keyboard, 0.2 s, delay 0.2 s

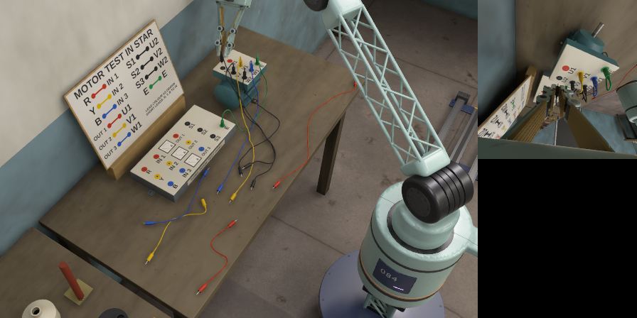R -63 1267 1497, -19 76 -62, 95 0 -30, 9. Base. Camera 2281, 0 78 62, 100 1 0

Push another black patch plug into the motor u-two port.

> x9
